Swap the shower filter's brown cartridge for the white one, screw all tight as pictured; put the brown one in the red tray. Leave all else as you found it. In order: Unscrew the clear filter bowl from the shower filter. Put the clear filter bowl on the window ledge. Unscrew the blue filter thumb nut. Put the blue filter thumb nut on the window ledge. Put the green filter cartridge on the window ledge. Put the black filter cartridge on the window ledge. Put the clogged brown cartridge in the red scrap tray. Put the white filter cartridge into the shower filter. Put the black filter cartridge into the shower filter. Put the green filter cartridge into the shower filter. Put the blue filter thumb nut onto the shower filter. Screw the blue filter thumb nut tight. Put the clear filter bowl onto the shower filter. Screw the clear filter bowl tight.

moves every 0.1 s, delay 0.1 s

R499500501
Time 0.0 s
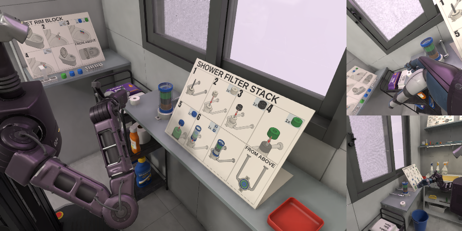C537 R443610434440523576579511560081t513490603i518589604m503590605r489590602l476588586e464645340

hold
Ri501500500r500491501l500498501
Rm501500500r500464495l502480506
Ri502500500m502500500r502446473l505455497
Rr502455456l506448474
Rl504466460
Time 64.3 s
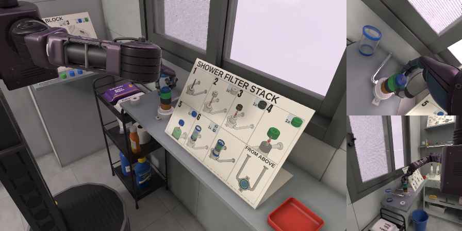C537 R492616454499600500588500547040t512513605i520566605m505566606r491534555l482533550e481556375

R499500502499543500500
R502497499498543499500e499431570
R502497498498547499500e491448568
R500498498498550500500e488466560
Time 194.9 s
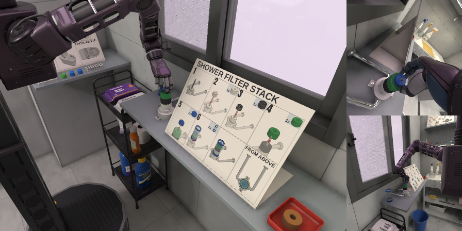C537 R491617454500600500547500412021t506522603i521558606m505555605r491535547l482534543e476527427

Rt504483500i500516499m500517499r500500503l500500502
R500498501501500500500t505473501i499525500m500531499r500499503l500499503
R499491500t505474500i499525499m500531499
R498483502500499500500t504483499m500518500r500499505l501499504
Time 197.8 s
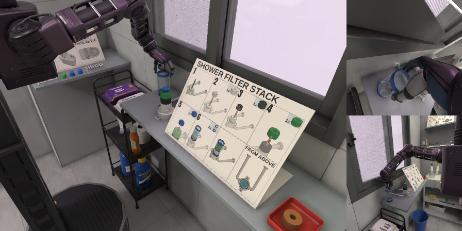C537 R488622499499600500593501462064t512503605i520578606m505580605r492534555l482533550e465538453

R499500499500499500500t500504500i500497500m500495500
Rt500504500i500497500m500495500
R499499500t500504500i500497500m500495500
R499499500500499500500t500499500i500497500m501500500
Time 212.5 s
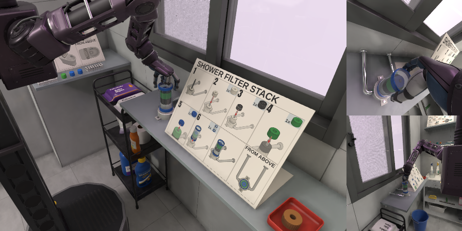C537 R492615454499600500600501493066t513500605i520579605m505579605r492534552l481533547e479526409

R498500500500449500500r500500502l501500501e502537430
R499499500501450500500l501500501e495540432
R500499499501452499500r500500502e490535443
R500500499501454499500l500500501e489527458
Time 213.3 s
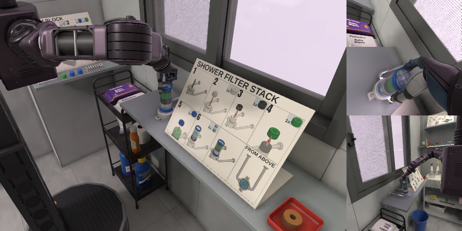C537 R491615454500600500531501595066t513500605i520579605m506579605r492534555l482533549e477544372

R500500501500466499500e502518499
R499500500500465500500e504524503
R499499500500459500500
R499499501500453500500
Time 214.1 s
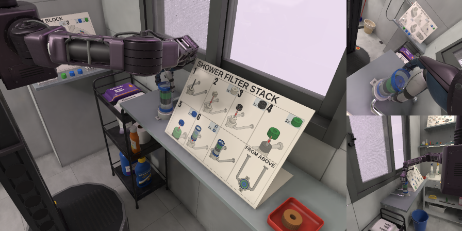C537 R492615454500600501429499570066t513500605i520579605m506579605r492534556l482533550e482555382

hold
hold
Rt499502500i500497500m500497500
Rt499505500i500495500m500495500
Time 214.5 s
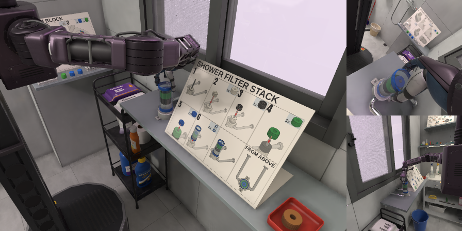C537 R492615454499600501426499567066t513500605i520579605m506578605r492534556l482533550e482555384

Ri500495500m500495500
R498500500t500504500i500495500m500495500
R498500500500501499500t500504500i500495500m500495500
Rt500504500i500495500m500495500
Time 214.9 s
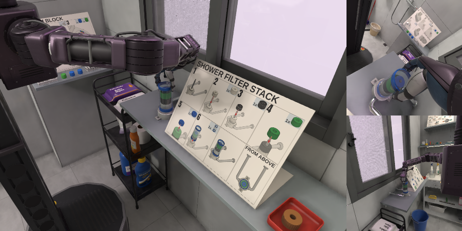C537 R492615454500600501426499567056t512504605i520573605m506573605r492534556l482533550e482555384

R499500500500501500500t501500500i500499500m500499500
R499500500500503500500t501507500i499497500m500497500r500500499
R499500500500514500500t501515499i499494500m500494499r500500497l501500498
R500500500500527500500t501520499i499491500m499491499
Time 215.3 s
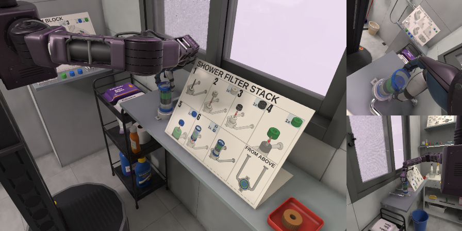C537 R492615454500600501429500571054t512505605i520571605m506572605r492534555l482533550e482555383

R499500500499539500500t501518499e490492475
R499500500500546500500t502519498i499489499m499489498r500500498l500500498
R499500500500547500500t502518498i499488499r500500498
R499500500500542500500m500489498r500500498l500500498
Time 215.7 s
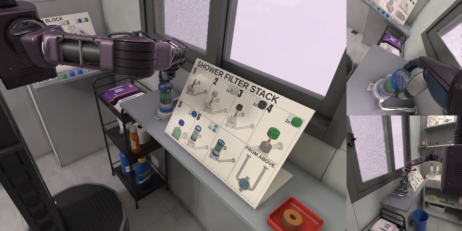C537 R492615454500600500479500598051t512508605i520571605m505572605r492534552l482533547e479553373

R499500500500540500500r500500498l501501498
R498500500500540500500e497506494
R498500500500542500500r500500498l500501498
R499500500500546500500
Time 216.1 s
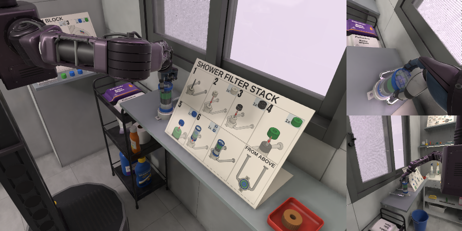C537 R492615454499600500537500593051t512507605i520571605m505572605r492534550l483534545e476552369

R499500500500549499500
R499500500500551499500r500501498l500501499
R499500500499552500500
R498500501499547500500
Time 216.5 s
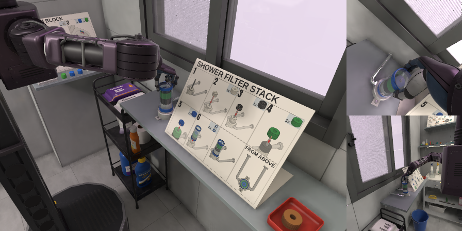C537 R492615454499600501589500546051t513507605i520571605m505571605r492534548l482535543e479555375

R498500501499540500500e509448556
R498500500499539500500r500501499e502439561
R499499499498544500500e494448565
R499499499498549500500e489462563
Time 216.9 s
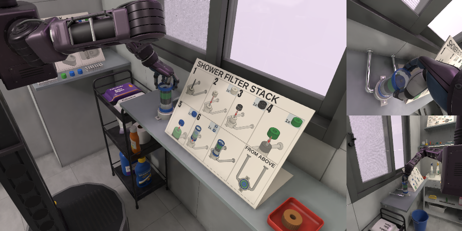C537 R492615454499600502599501488051t512508605i520571605m505572605r492535547l482535543e483540396

R499499499498552500500e487475556
R499499500498550500500e488487546
R498499500499544500500e491494534
R498499500499534500500e493497523
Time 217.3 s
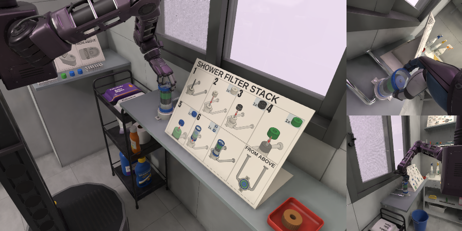C537 R492615454500600501567501425051t513507605i520571605m505571605r492536547l482535543e478528419

R498499500499519500500
hold
hold
Rt500518498i499490499m500491499
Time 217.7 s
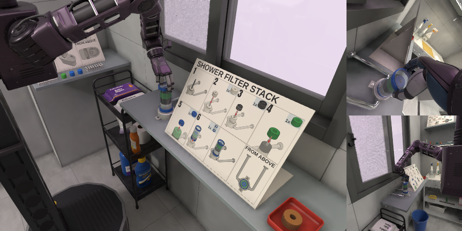C537 R492615454500600500547500412051t513507605i520571605m505571605r492536547l482535543e477528425

Rt500509500i499495500m500496500e499498502
Rt500499500i500501500m500501500e497495504
R498499500500499500500t500497500i500502500m500502500
R498499500500497500500t500496500i500504500m500504500
R499499500500486500500t500494500i500507500m500507500r500500501l500499502
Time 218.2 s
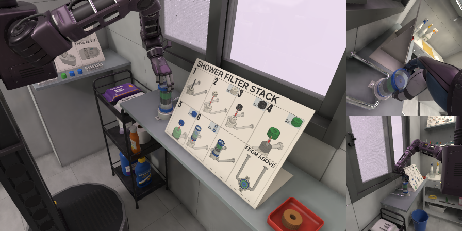C537 R492615454500600500548500412055t513505605i520572605m505572605r492536547l482535543e476526426

R499499500500473499500t500496500m500506500r500499503
R499500500500460499500r500498506l501498505e503494481
R499500500500453500500i500501500m500501500l500499503e507500470
R498499500501450500500l500500503e509504459
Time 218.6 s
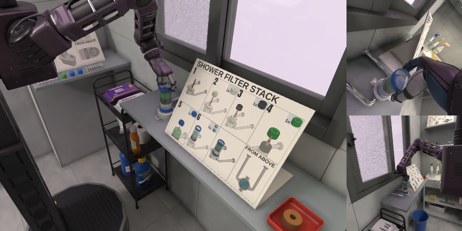C537 R492615454500600500576500434066t513500605i520579605m505579605r492535550l482534545e476524422

R498499500501449500500r500500502l500500501e509508452
R498499500500449500500r500500502l500500501e508515445
R498500501500449500500l500500501e506526436
R499500501501449500500r500500502l500500501e502537428
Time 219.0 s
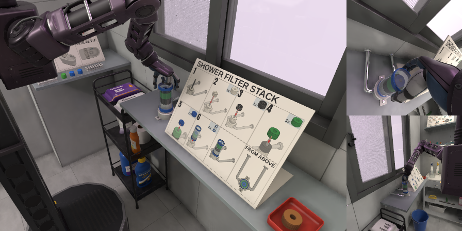C537 R492615454500600500600500502066t513500605i520579605m505579605r492534554l482534548e480528403

R500499500501450500500l501499502e496540432
R500499499501452499500e491535445
R500500499501454499500e489527460
R500500500500459500500
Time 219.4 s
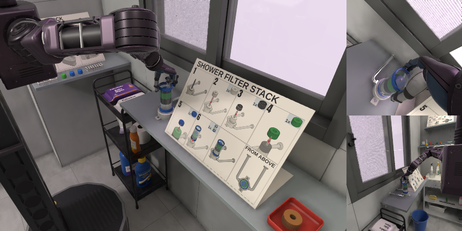C537 R491615454500600500573501569066t513500605i520579605m505579605r492534555l482533550e479542377

R500499501501463501500e495500489
R500499501501466501500e498500495
R501500500501467500500e500509497
R501500501500467499500e502517499
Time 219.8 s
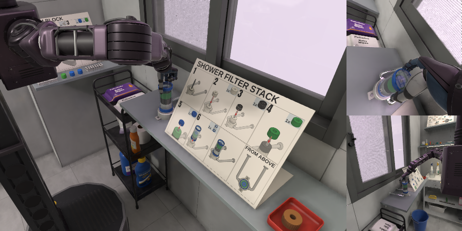C537 R491615454499600500525501597066t513500605i520579605m505579605r492534556l483533550e477544371

R499500501500466499500e504521504
R498500501500461500500
R498499501500454500500
R498499501501454500500
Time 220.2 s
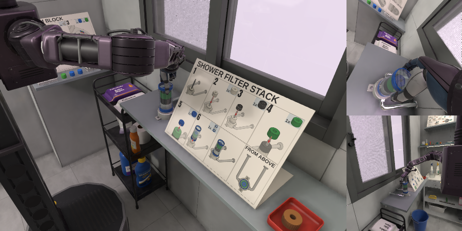C537 R492615454500600499475501597066t513500605i520579605m505579605r492534556l483533550e479551373

R499499501501459500500
R499500501500473500500
R499500501500488500500
hold
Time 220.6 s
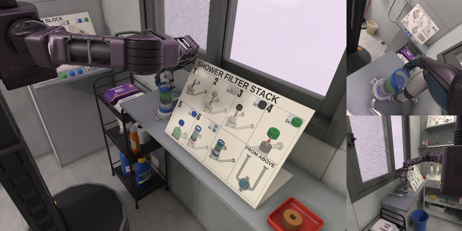C537 R492615454500600501427499569066t513500605i520579605m505579605r492534556l483533550e482555383

R498499499
hold
Ri500499500m500499500
Rt500504500i500495500m500495500
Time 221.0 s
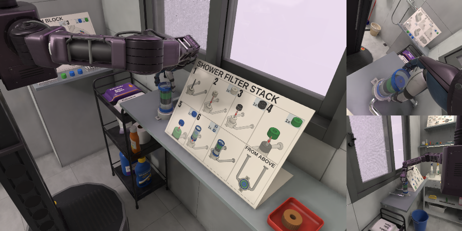C537 R492615454500600501426499567066t513500605i520579605m505579605r492534556l483533550e482555384

hold
Rt500504500i500495500m500495500
R499500500500501500500t500504500i500495500m500495500
Rt499504500i500495500m500495500
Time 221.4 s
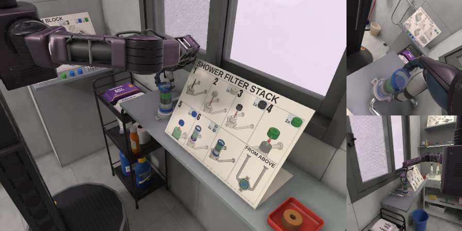C537 R492615454500600501426499567057t513504605i520574605m505574605r492534556l483533550e482555384

Rt499504500i500495500m500495500
R499500501499501500500t500503500i499499500m500499500
Rt501510500i499496500m500496499r500500498l500500498
R499499500500509499500t501517499i499493500m500492499
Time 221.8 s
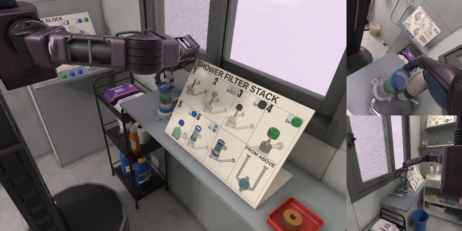C537 R492615454499600500427500568054t513505605i520571605m505572605r492534556l483533550e482555384

R499499500500522499500t501519498i499491499m500491498r500500497
R499500500500535500500t501519498i499490499m500490498l501500498
R499500500500544500500r500500498e489491473
R499500500500547500500r500500498l501500498
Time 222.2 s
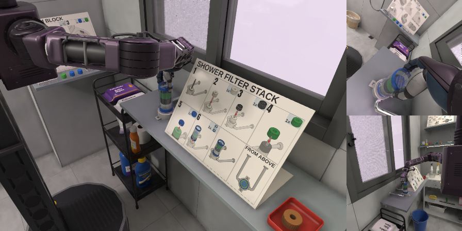C537 R492615454500600500456500590051t513507605i520571605m506571605r492534553l483533548e480554377

R499500500500543500500r500500498l500500498
R499500500500539500500
R499500500500539500500r500500498l500500498e496506490
R499500500500540500500
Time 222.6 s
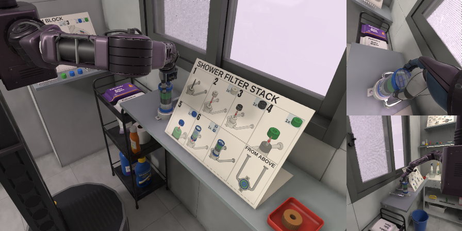C537 R492615454500600499516501599051t513507605i520571605m506571605r492533551l483533546e477550370

R499500500500543500500
R499500500500548499500m499489498r499501498l500501499
R499499500500551499500
R499499500500552500500e513501533
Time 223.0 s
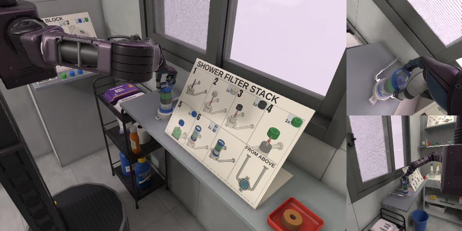C537 R492615454499600500572500569051t513508605i520571605m505572605r492534549l482533544e478554371

R499500500500549500500e514488543
R498500501499543500500t502518498r500501499l500501499e512464551
R498500500498539500500e505448559
R499499499498542500500e498447563
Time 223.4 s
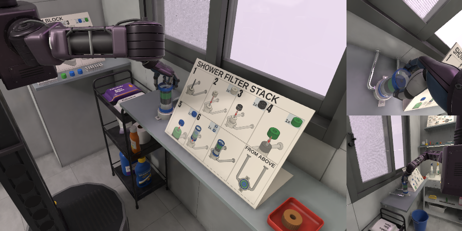C537 R492616455499600502600501510051t512508605i520571605m505572605r492535548l482534543e483549387

R499499499498547500500e492458562
R499499499498551500500e488469560
R499499499498552500500e487480550
R498499499499547500500e489489539
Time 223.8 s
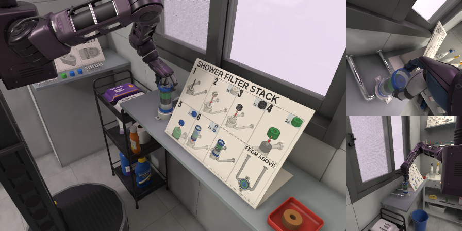C537 R492616454499600501584501445051t514507605i520571605m505571605r492535547l482535543e481531412

R498499500499540500500e492496529
R498499500499527500500
R498499500499512500500e497499508
hold
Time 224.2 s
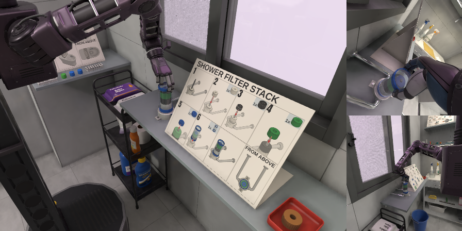C537 R492616454500600500547500412051t514507605i520571605m505571605r492535547l482535543e477528424

hold
Rt499517498m500491499r500501500
Rt499508500i500495500m500496500
Rt500499500i500501500m500501500r500499500e498496503
R498499500500499500500t500498500i500503500m500502500r500499500
R498499500500497499500t500496500i500505500m500504500
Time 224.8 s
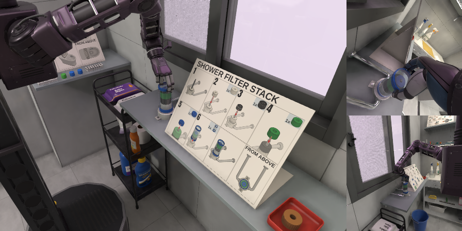C537 R492616454500600500547500412053t514506605i520571605m505572605r492535547l482535543e476527426

R499499500500486499500t499494500i500507500m500507500r500500502l500500501
R499499500500473500500r500499503l500499503
R499499500500461500500t499497500i500503500m500503500r500501504l501498504e503494479
R499499500500453500500r500500505l500499504e506499470
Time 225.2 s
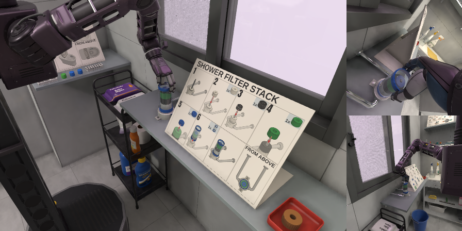C537 R492615454500600500564500423065t514501605i520578605m505578605r492534549l482534544e476525424

R498499500501449500500r500500504e508503461
R498500500501449500500r500499504l500500502e509508453
R498500501500449500500r500500502e509516444
R498500501500449500500l500500501e507527434
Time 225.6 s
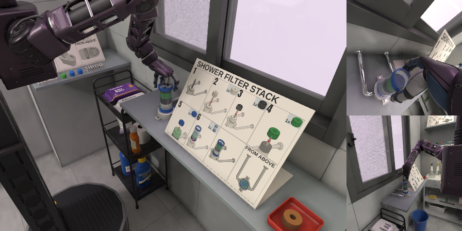C537 R492616454499600500599501484067t513500605i520579605m505579605r492534554l482533548e479526409

R499500500501449500500l500500501e502536428
R500499499501449499500e495539431
R500499499501452499500e490535443
R500500500501454500500l501500501e489527458
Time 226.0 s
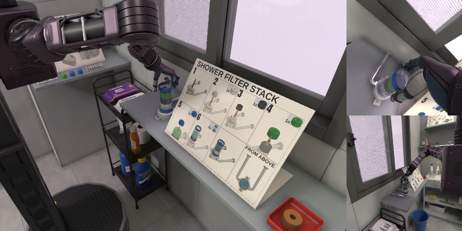C537 R492616454499600499584501555067t513500605i520579605m505579605r492534555l482533549e480539382

R500500501501458500500
R500499501501464500500e496499491
R500499501500467500500e499499498
R501499500500467500500e500508497
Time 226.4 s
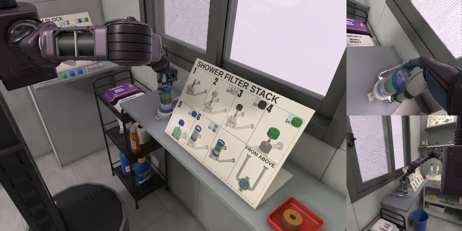C537 R491616454500600500537500593067t513500605i520579605m505579605r492534555l483533550e477544372

R500500500500466500500e502517500
R499500500501465500500e503523501
R499500501501461500500
R499499501500455500500
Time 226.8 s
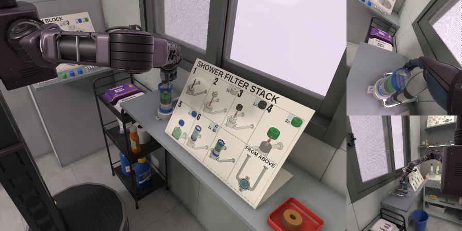C537 R492616454500600500489500599067t513500605i520579605m505579605r492534555l483533550e478550372

R498499502500454500500
R498499502501459500500
R498499501501473500500
R499499500500488500500
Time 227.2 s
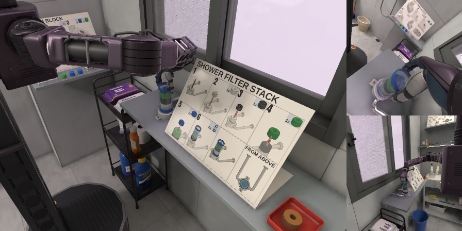C537 R492615454500600501433499574067t513500605i520579605m505579605r492534555l483533550e482555381

hold
R499500500
hold
hold
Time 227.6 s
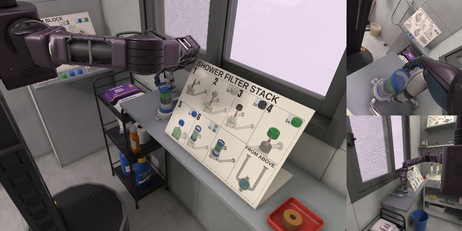C537 R492615454499600501426499567067t513500605i520579605m505579605r492534555l483533550e482555384

hold
R499500501
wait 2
Ri499498500m500499500
Rt499504500i499495500m500495500
Ri500495500
R499499500500501499500i500495500m500495500
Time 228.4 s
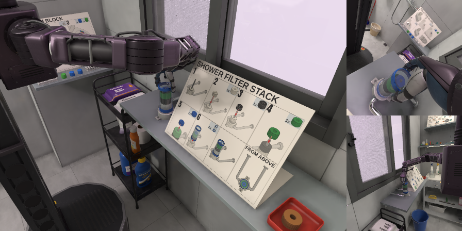C537 R492616454499600501426499567062t513501605i520576605m505576605r492534555l483533550e482555384

Rt500504500i500495500m500495500
R498499500500501500500t500504500i500495500m500495500
Ri500499500m500498500
Rt501500500i500499500
R499500500500503500500t501507500i500496500m500497500l500500499
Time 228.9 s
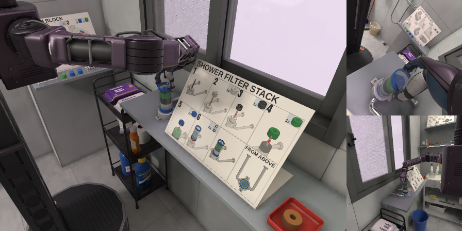C537 R492615454500600501427500568054t512505605i520572605m505571605r492534555l483533550e482555384

R499500500500514500500t501515499i499492500m500493499r500500497l500500498
R499499500500527500500t501519499i499490500m500491499
R499499500500539500500l500500498e490493474
R499500500500546500500t501519498i499489499m500489498r500500498l500500498
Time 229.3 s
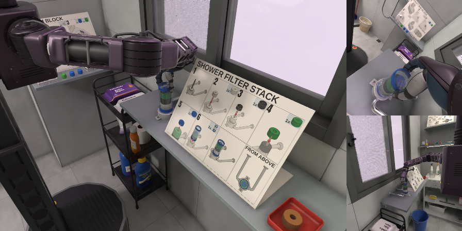C537 R492616454500600500441500581052t512506605i520571605m505571605r492534553l482533548e481555379

R499500500500545500500r500500498
R499500500500541500500r500500498l501500498
R498500500500539500500t502518498r500500498
R498500500500539500500e497505493
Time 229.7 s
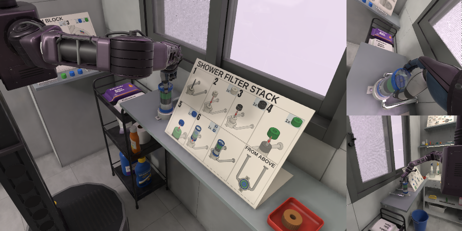C537 R492616454500600500501500600051t512507605i520570605m505571605r492534551l482533546e477551370

R499500500500539500500t503518498r500500498l500500498
R499499500500543500500
R499499500500548500500
R499499500500551499500r499501499l500501499
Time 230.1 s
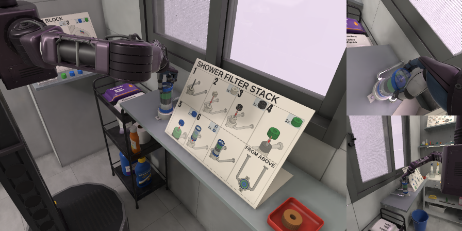C537 R492616454499600500556501583051t512507605i520571605m505571605r492534549l483533544e477553370

R498499501500552499500e514498538
R497500502499551500500e515476553
R497500502499550501500e510448566
R498499500498550500500t504518498r500501499l500501499e500439574
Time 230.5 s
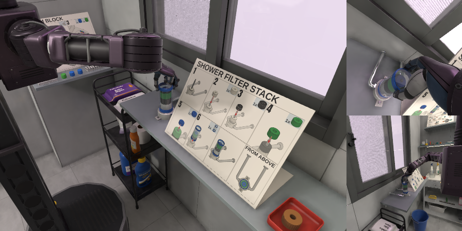C537 R492616454499600502597501524051t511507605i520571605m505571605r491535548l482534543e482551385

R499499499498552499500e492450571
R499499500498553499500e488467562
R499498500498552500500e487480552
R499498500498547500500e489489539
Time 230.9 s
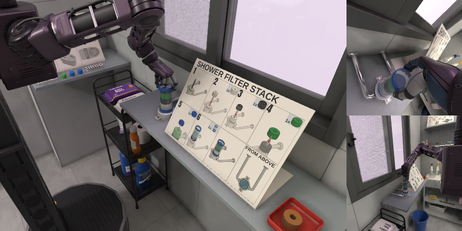C537 R492616454500600502588501453051t512507605i520571605m505571605r492536547l482535543e481531412

R499499501499541500500e492496529
R498499501499527500500e495498518
R498498501499513500500
hold
